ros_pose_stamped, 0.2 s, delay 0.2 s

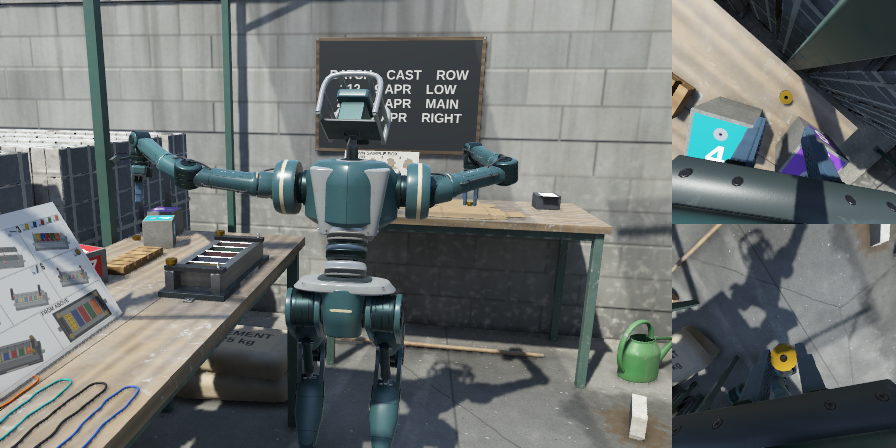R 471 -434 132, 0 0 -100, -37 -93 0, 28. L 136 787 162, -1 9 -100, 91 41 3, 44. Base. Camera -1617 -158 475, 97 12 -21, 13 -99 2
right_pose: {position: {x: 0.4714, y: -0.4341, z: 0.1318}, orientation: {x: 0.982, y: -0.189, z: 0.000, w: 0.002}}
right_gripper: {position: 0.0282}
left_pose: {position: {x: 0.1361, y: 0.7866, z: 0.1618}, orientation: {x: -0.541, y: -0.840, z: -0.037, w: 0.027}}
left_gripper: {position: 0.0442}
base: {forward: 0.0000, left: 0.0000, turn_left: 0.000}

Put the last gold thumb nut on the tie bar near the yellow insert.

right_pose: {position: {x: 0.4714, y: -0.4339, z: 0.1320}, orientation: {x: 0.982, y: -0.189, z: 0.000, w: 0.002}}
right_gripper: {position: 0.0004}
left_pose: {position: {x: 0.1373, y: 0.8041, z: 0.0658}, orientation: {x: -0.537, y: -0.843, z: -0.001, w: 0.004}}
base: {forward: 0.0000, left: -0.0001, turn_left: 0.000}
